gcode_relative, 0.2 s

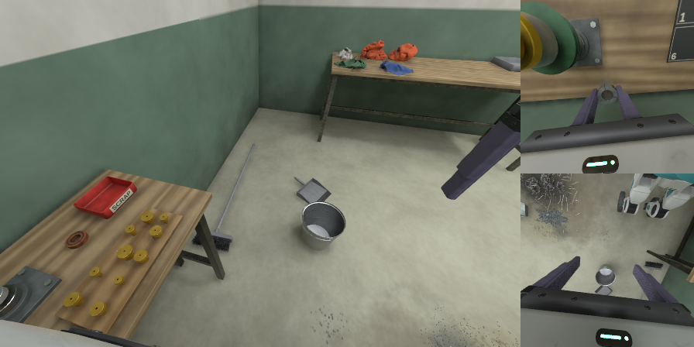R 400 -300 326, 0 0 -100, 0 100 0, 128. L 60 728 116, -1 10 -99, -100 -1 1, 43. Base. Camera 150 17 546, 70 15 -70, 21 -98 0

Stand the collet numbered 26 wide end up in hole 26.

T2 G91 G1 X7.5 Y-2.4 Z18.3 A0.0 B0.0 C0.0 S33.1
